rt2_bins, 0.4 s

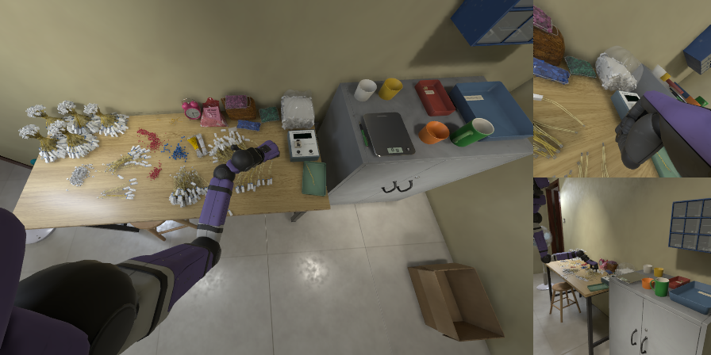R 245 451 87, 13 15 -98, 74 64 20, 0, tips 22 45 80, 18 50 119, 6 37 88, -9 32 78, -19 32 71. Base. Camera 204 56 813, 3 36 -93, 100 -8 0

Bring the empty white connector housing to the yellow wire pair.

0 72 170 127 134 122 172 254 128 128 128 128 128 128 128 128 128 128 128 128 128 128 128 128 128 128
